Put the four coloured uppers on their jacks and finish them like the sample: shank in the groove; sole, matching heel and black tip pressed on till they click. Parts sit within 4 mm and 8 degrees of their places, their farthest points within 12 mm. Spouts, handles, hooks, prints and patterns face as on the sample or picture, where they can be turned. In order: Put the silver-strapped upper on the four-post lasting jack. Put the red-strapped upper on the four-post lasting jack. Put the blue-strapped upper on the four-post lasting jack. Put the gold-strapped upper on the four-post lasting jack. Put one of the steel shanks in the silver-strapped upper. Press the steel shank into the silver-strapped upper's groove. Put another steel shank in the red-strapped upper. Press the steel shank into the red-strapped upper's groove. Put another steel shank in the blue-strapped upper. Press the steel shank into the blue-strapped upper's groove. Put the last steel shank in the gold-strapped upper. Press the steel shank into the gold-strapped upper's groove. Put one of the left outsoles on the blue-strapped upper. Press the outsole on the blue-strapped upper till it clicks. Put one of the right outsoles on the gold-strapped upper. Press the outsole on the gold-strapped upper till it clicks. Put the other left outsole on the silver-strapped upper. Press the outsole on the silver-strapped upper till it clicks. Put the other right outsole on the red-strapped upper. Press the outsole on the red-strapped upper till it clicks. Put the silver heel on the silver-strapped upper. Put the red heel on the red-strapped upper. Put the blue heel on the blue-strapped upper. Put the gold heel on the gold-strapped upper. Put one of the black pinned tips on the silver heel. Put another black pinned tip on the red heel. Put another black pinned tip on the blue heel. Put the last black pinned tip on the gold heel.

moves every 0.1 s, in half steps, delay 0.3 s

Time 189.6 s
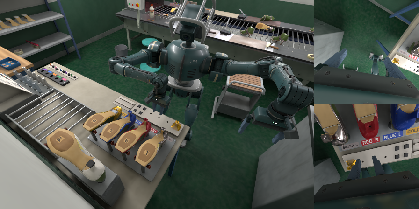C546 R510672393496600496415499552034e449623438 L601629330501600500406501535110e631594397

R582536500504500497500
R554544499
R522544500501500498500
R504528500
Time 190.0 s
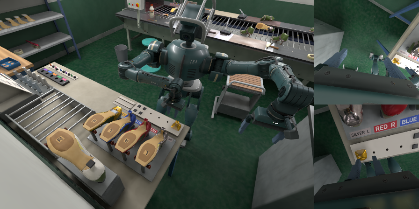C546 R530677393498600498414499552034e464624428 L601629330501600500406501535110e631594397

hold
hold
R499500502
R499502502
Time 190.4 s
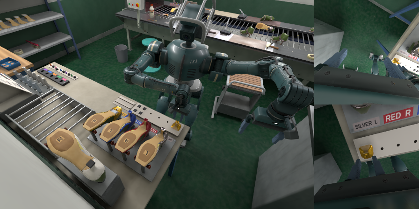C546 R538685393499600500414499552034e470629425 L601629330501600500406501535110e631594397

R500516500
R499532497
R501536498
R500534500
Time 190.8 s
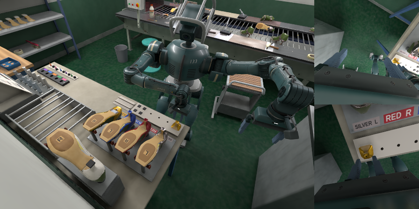C546 R537686393499600499414499552034e470629425 L601629330500600500406500535110e631594397

R500532500
R500530500
R500518500
hold
